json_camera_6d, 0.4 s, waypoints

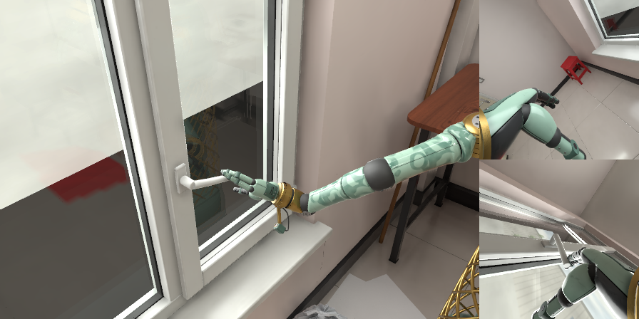R -22 60 1040, -91 -18 37, -29 -36 -89, 81, tips 13 -11 103, 8 103 96, 0 89 105. L 444 148 645, 2 83 56, 68 -43 60, 81, tips 13 10 103, 18 -89 104, 3 -89 105. Camera 1474, -3 -83 -56
{"right": {"position": [-0.022, 0.060, 1.040], "rotation": [-0.290, 0.917, -0.276, -0.294, -0.360, -0.886], "gripper": 0.081, "thumb": [0.013, -0.011, 0.103], "index": [0.008, 0.103, 0.096], "middle": [0.000, 0.089, 0.105]}, "left": {"position": [0.444, 0.148, 0.645], "rotation": [-0.733, -0.367, 0.573, 0.680, -0.425, 0.597], "gripper": 0.081, "thumb": [0.013, 0.010, 0.103], "index": [0.018, -0.089, 0.104], "middle": [0.003, -0.089, 0.105]}}

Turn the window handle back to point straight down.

{"right": {"position": [-0.044, 0.090, 1.037], "rotation": [-0.116, 0.993, 0.000, -0.434, -0.051, -0.899], "gripper": 0.074, "thumb": [0.013, -0.010, 0.103], "index": [0.021, 0.066, 0.109], "middle": [0.003, 0.089, 0.105]}, "left": {"position": [0.439, 0.150, 0.646], "rotation": [-0.733, -0.364, 0.574, 0.679, -0.428, 0.596], "gripper": 0.081, "thumb": [0.013, 0.010, 0.103], "index": [0.018, -0.089, 0.104], "middle": [0.003, -0.089, 0.105]}}
